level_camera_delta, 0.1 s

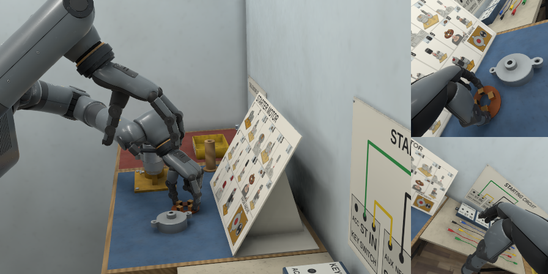R -119 275 869, 0 100 0, 100 0 -6, 96, tips 17 -13 122, 29 106 124, 6 107 125, -18 107 121. L -77 589 1289, 0 100 -1, -86 0 50, 32, tips 16 -13 123, 26 -78 125, 6 -45 63, -13 -42 57. Base. Camera 1461, -1 31 95, 100 5 0

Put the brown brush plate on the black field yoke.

R500500500 L500494500500500500485t502487498i499511498m500499500r500500500 B500500500
